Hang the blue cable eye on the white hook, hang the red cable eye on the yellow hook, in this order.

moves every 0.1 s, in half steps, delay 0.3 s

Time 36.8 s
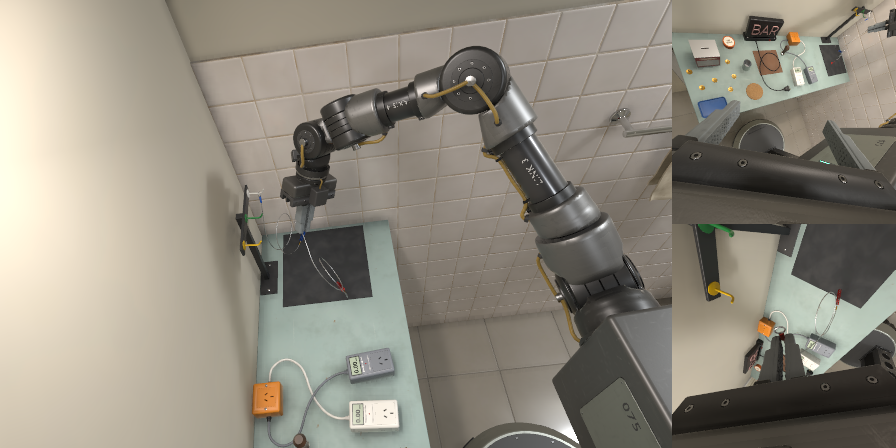C552 R457688391472589465570544557005e542605398 L539646209458573553544465583110e620606130

hold
R500498500499500502500
hold
hold
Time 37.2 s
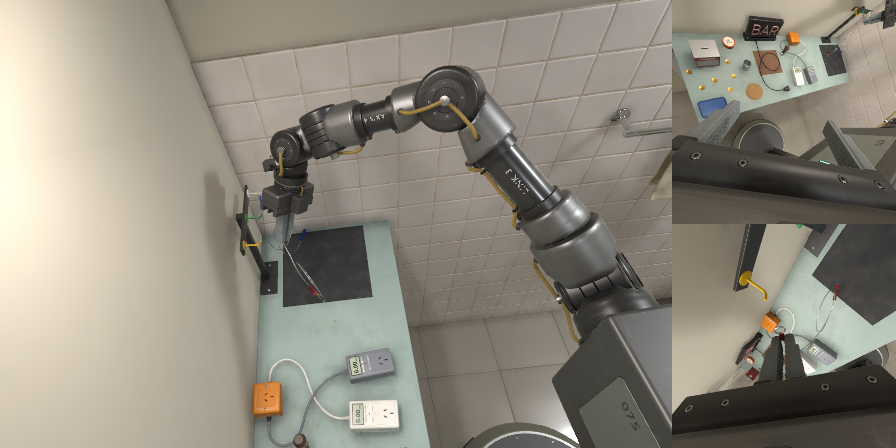C552 R448688387473588462557547567005e533609394 L539646209458573553544465583110e620606130

hold
hold
R498500499
hold
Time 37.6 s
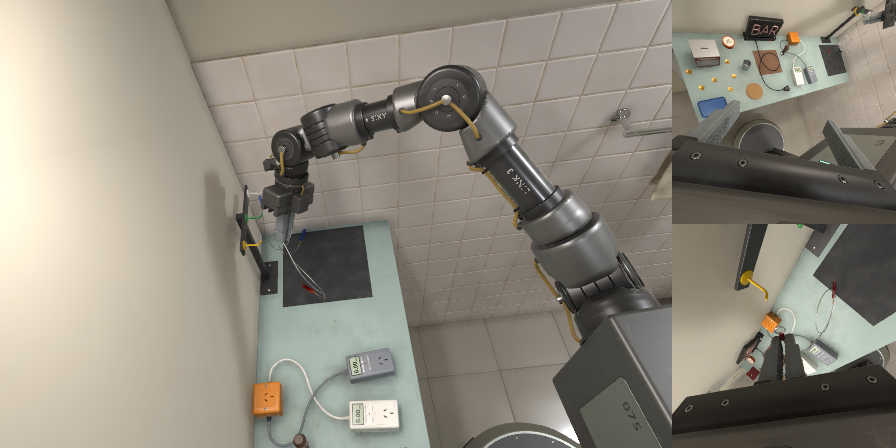C552 R448688387472588461557548567005e533609394 L539646209458573553544465583110e620606130

hold
hold
hold
hold
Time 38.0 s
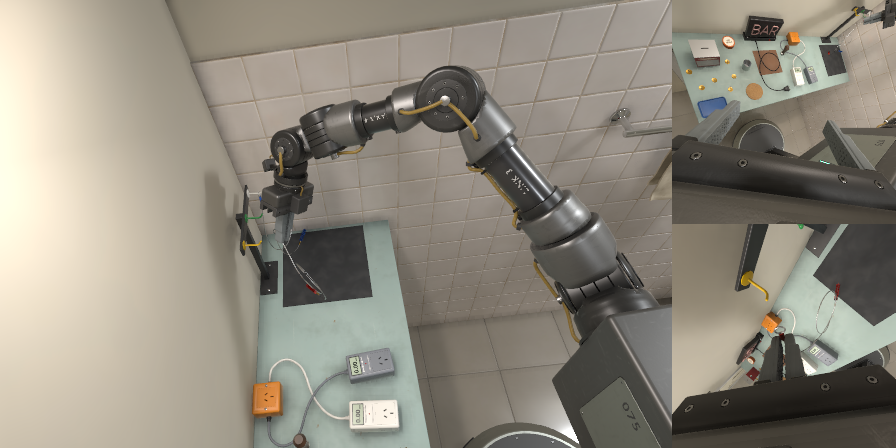C552 R447688387472588461557547567005e533610394 L539646209458573553544465583110e620606130

hold
hold
hold
hold
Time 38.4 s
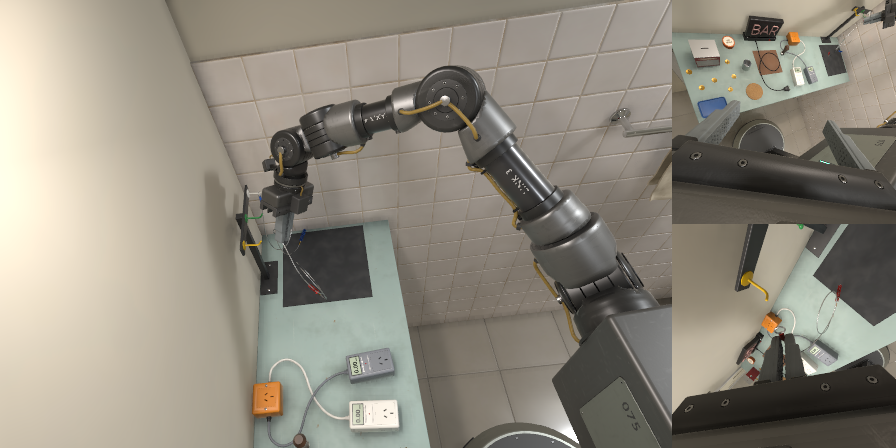C552 R447688387472588461557547567005e533610394 L539646209458573553544465583110e620606130

hold
hold
hold
hold
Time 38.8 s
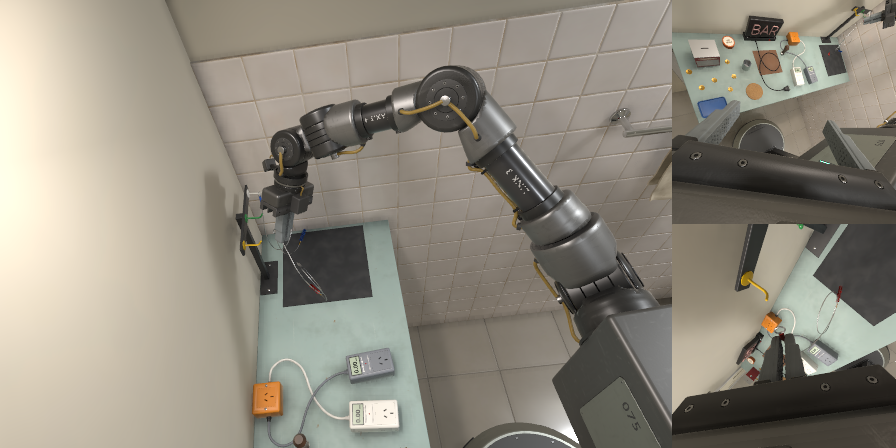C552 R447688387472588461557547567005e533610394 L539646209458573553544465583110e620606130

hold
R487506500
R475512500
R464520500
R460522499
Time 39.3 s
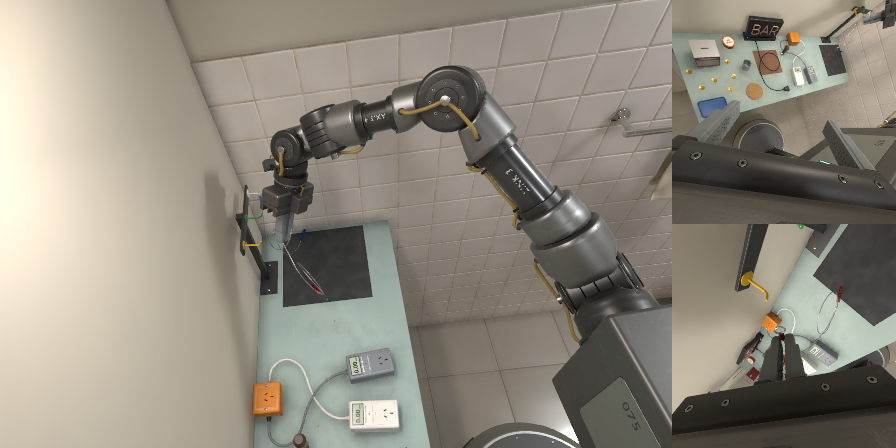C552 R447688387472588461557547567005e533610394 L539646209458573553544465583110e620606130

R466522499
R477518498
R488514498
R490512499499500502500
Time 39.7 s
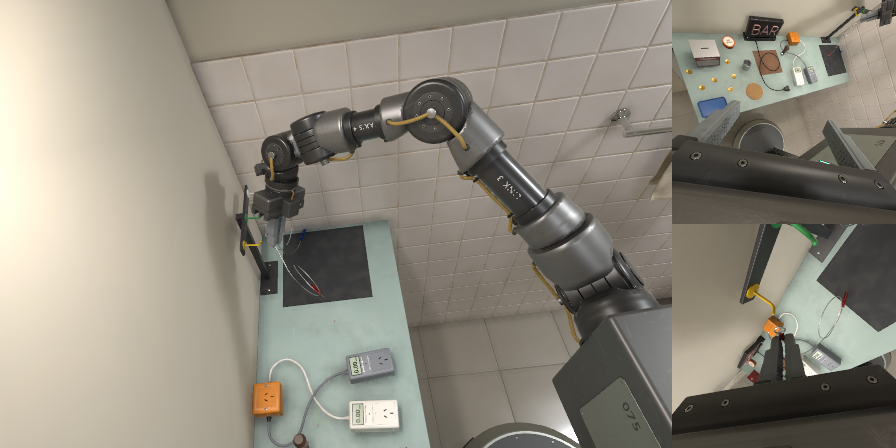C552 R442691387473588461557547567005e527614392 L539646209458573553544465583110e620606130

R492512499501500511500
R492514499499500521500
R492512499500500532500
R494512500498500535500
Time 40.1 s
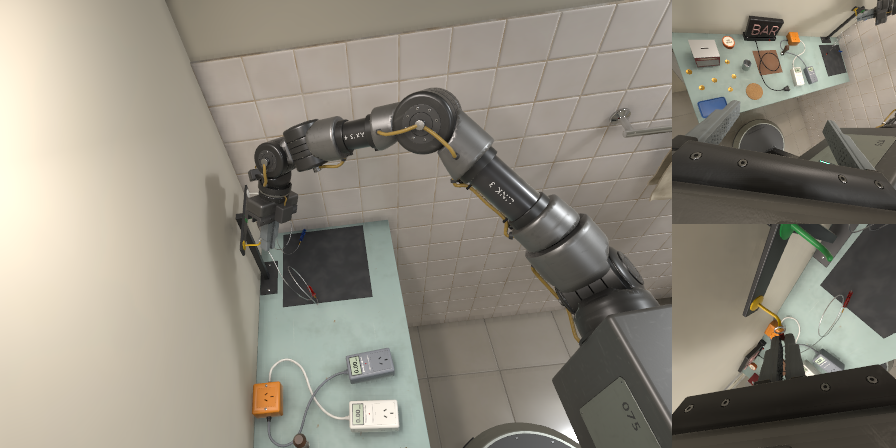C552 R438694387472588461557547567005e523618392 L539646209458573553544465583110e620606130

R494510500499500540500e538508538
R491510501497500539500
R490510499498500537500
R490510499498500537500
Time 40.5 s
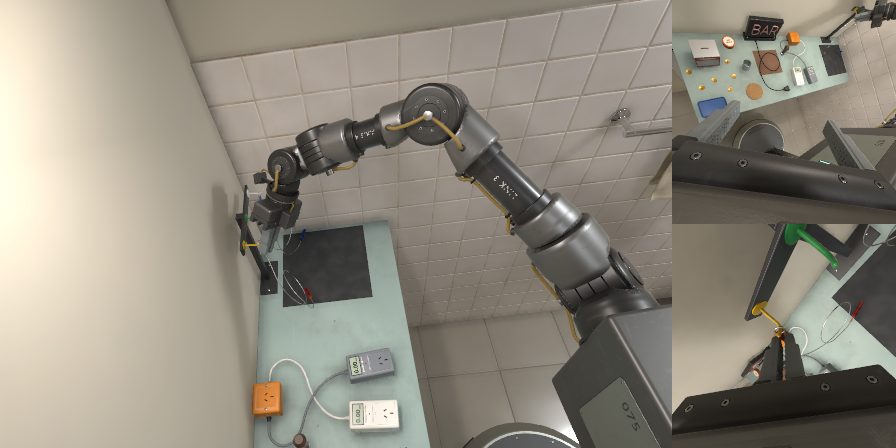C552 R436697386457581461547557567005e529619397 L539646209458573553544465583110e620606130

R490508499500500538500
R489506501500500538500
R491504501500500532500
R494502500498502525500
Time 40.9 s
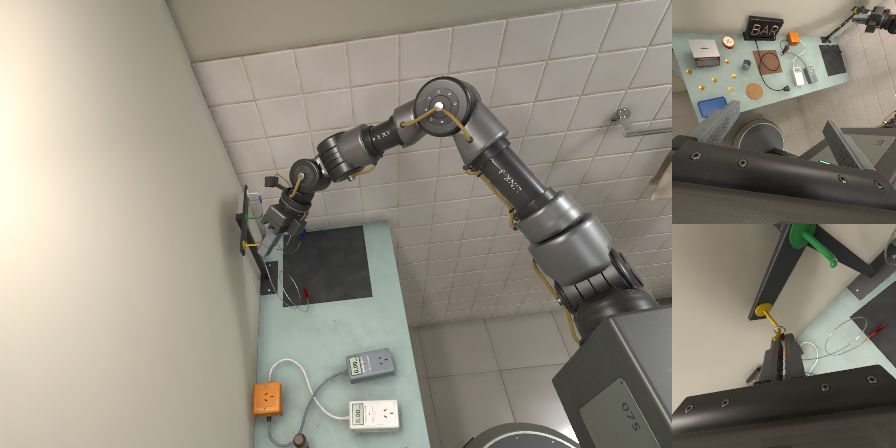C552 R434699386439569460533567566005e535623405 L539646209458573553544465583110e620607130

R496500501499502515500
hold
hold
hold
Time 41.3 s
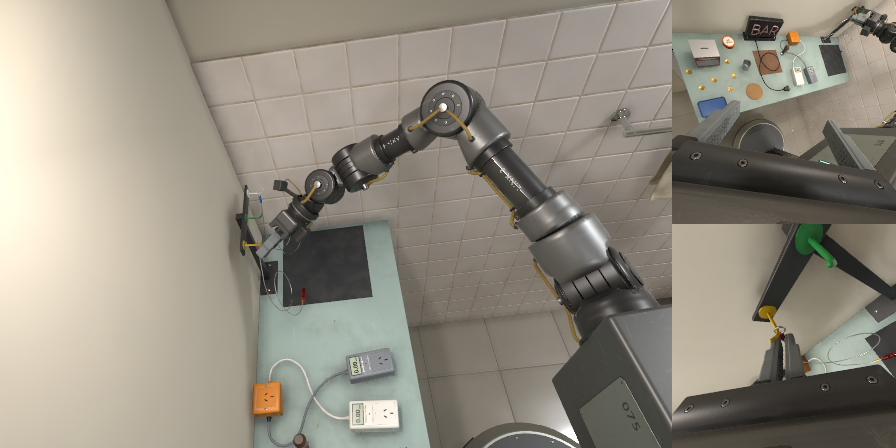C552 R432700386425552460516573566005e539630411 L539646209458573553544465583110e620607130

hold
hold
hold
hold
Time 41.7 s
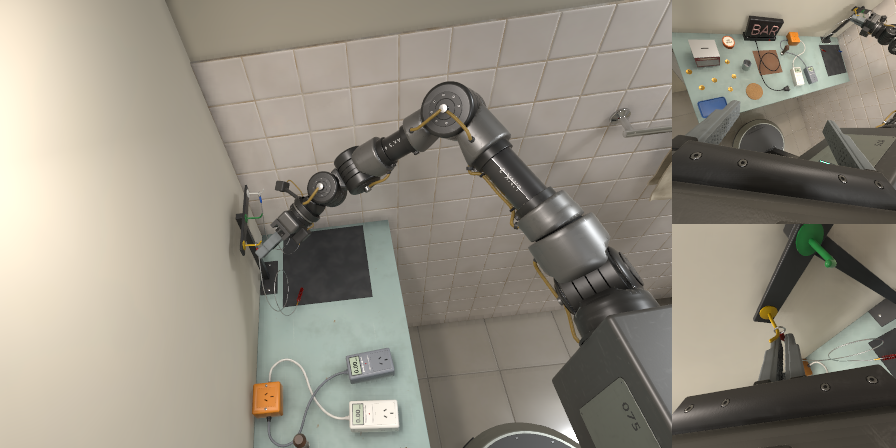C552 R432700386422549460513574566005e539631411 L539646209458573553544465583110e620607130

hold
hold
hold
hold
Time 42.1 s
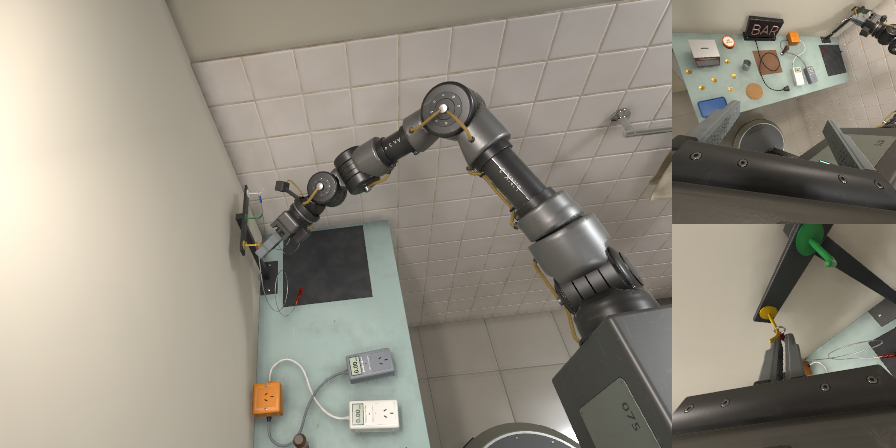C552 R432700386422549460513574566005e539631411 L539646209458573553544465583110e620607130

R500500500500500500523
hold
hold
hold
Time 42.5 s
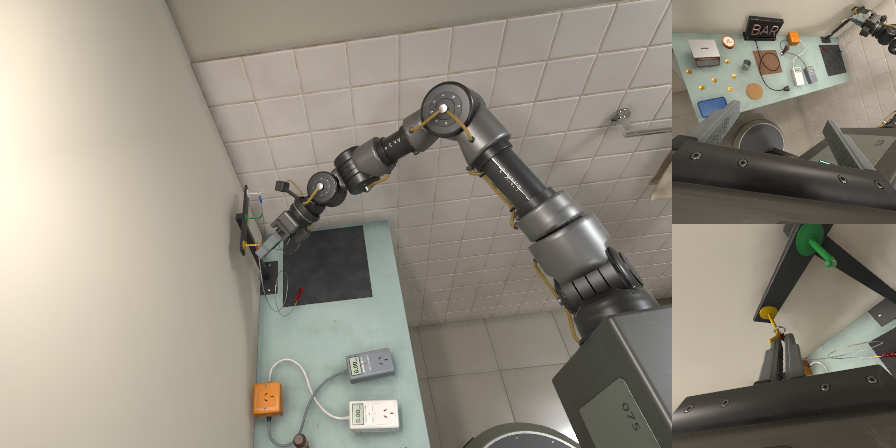C552 R432700386422549460513574566005e539631411 L539646209458573553544465583110e620607130

hold
hold
hold
hold
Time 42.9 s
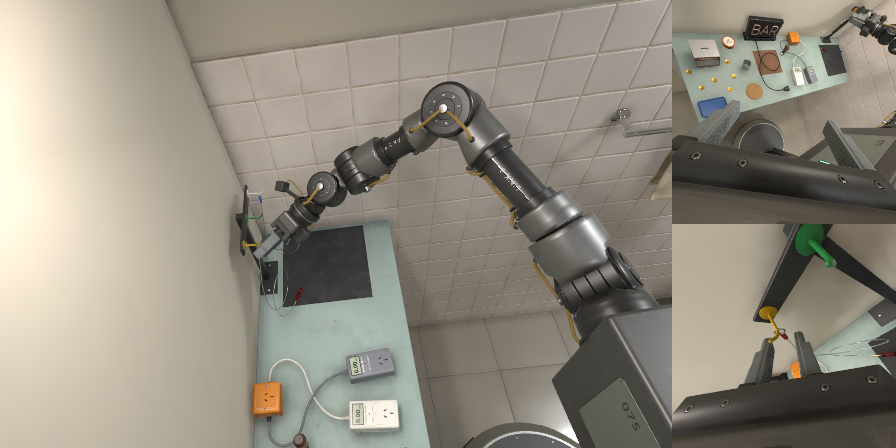C552 R432700386422549460513574566028e539631411 L539646209458573553544465583110e620607130

hold
hold
hold
hold
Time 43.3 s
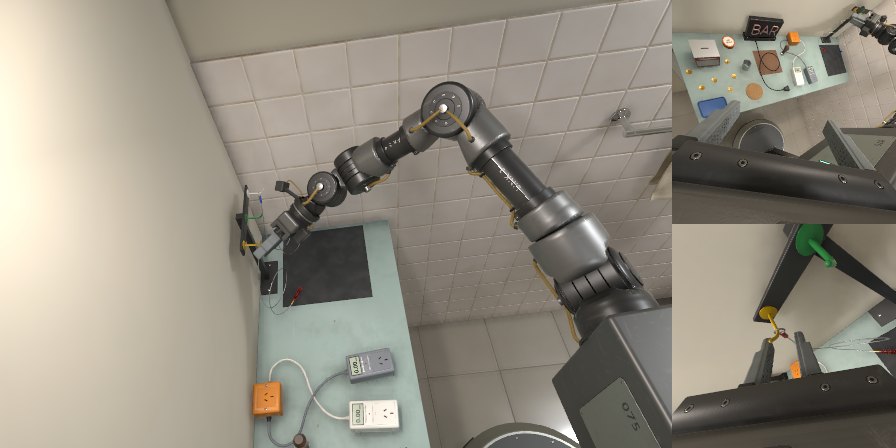C552 R432700386422549460513574566028e539631411 L539646209458573553544465583110e620607130

hold
hold
hold
hold
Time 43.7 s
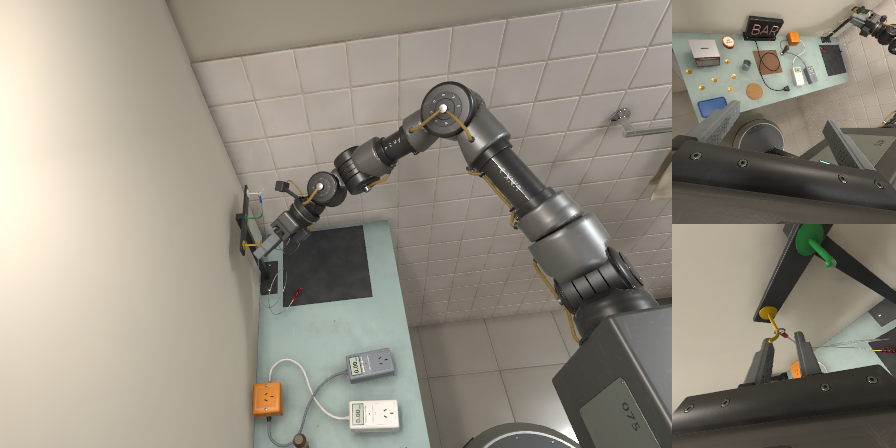C552 R432700386422549460513574566028e539631411 L539646209458573553544465583110e620607130

hold
hold
R528494505
R555488513
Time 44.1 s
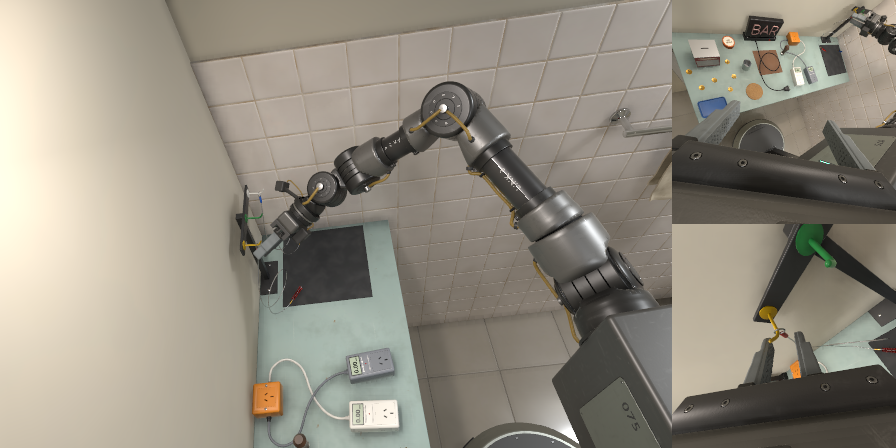C552 R432700386422549460513574566028e539631411 L539646209458573553544465583110e620607130

R573486517
R575490515e566486525
R573496515e562486522
R567500515e558486516
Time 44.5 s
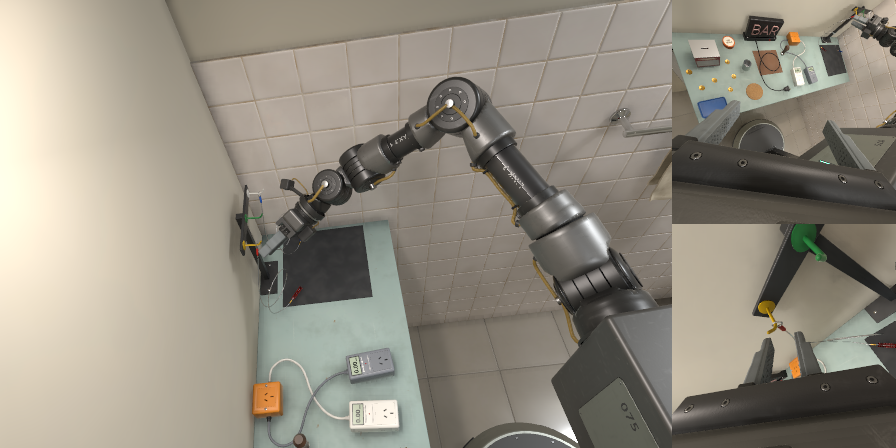C552 R437699388422549461513574566028e544630414 L539646209458573554544465583110e620607130

R541502510
R518502504
hold
hold
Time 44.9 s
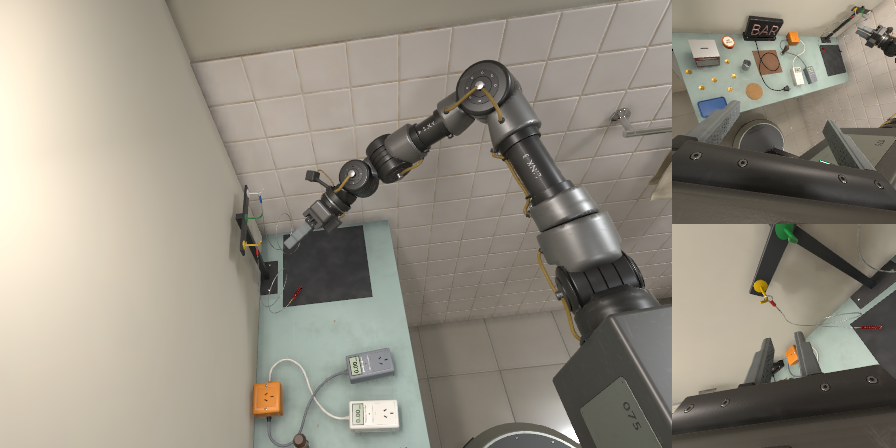C552 R450698390422549461513574566028e557627418 L539646209458573553544465583110e620606130

R500500500
hold
hold
hold
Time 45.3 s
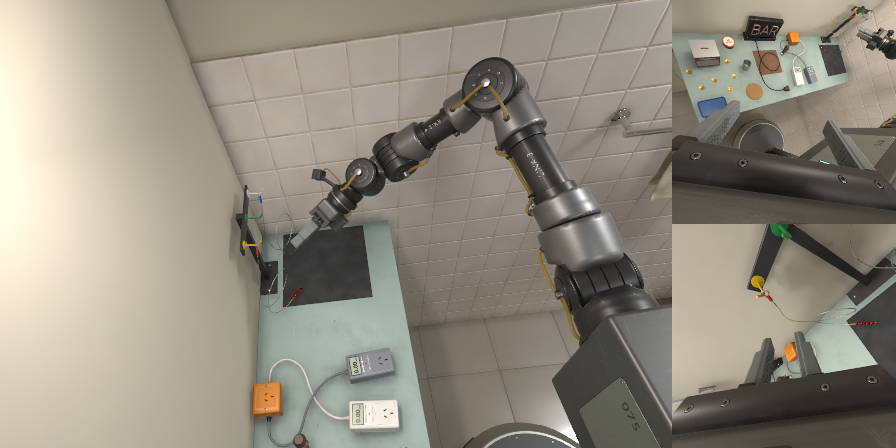C552 R453698391422549460513574566028e559627419 L539646209458573553544465583110e620607130

hold
hold
hold
hold
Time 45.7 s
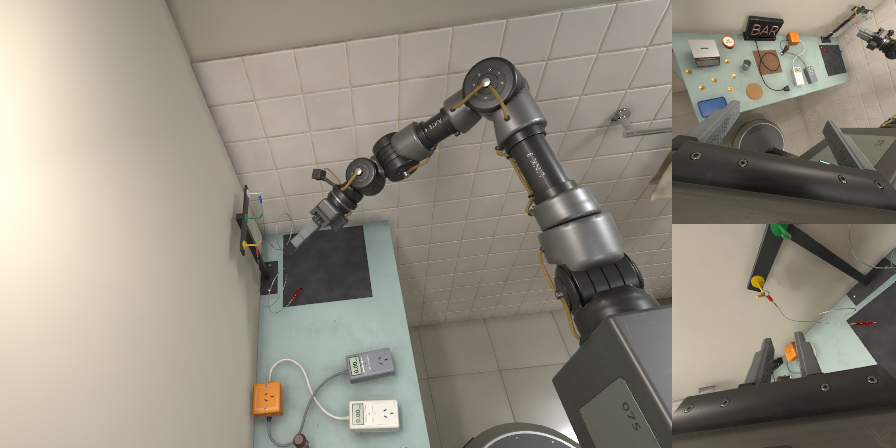C552 R453698391422549460513574566028e559627419 L539646209458573553544465583110e620607130

hold
hold
hold
hold
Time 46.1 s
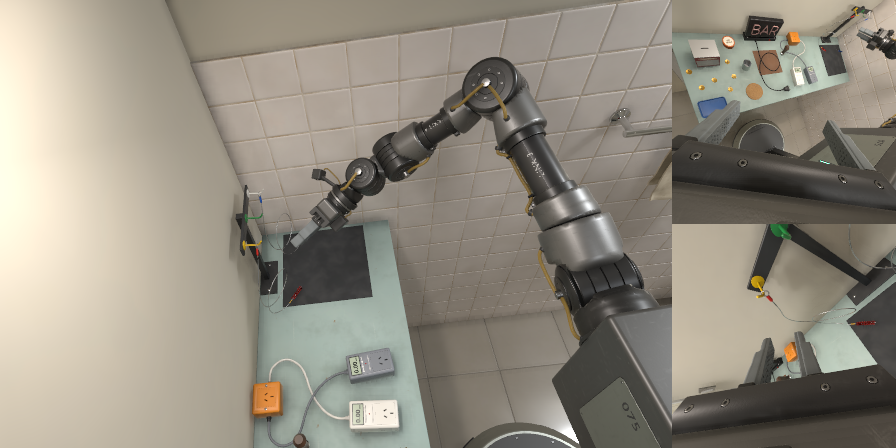C552 R453698391422549460513574566028e559627419 L539646209458573553544465583110e620607130

hold
hold
hold
hold
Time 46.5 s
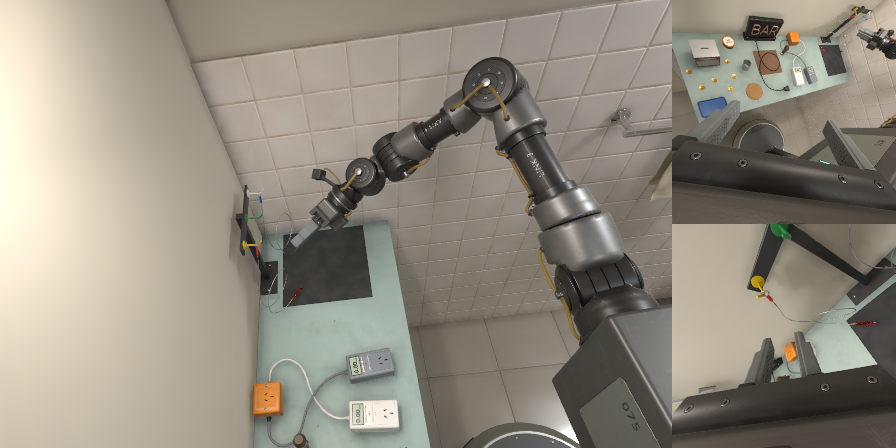C552 R453698391422549460513574566028e559627419 L539646209458573553544465583110e620607130

done
